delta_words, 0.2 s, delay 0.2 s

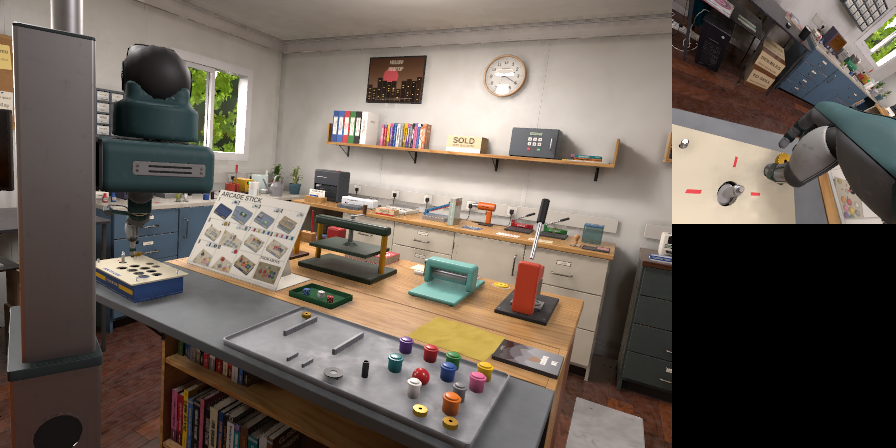R -614 372 1371, 0 100 0, -44 0 90, 17, tips 16 24 125, 15 69 125, 7 43 74. Base. Camera 452, 1 16 99, 100 -9 0

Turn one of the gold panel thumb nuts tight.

R right 27 down 1 near 3 cw 2 close 1t500501500i500499501m500500500 B500500500
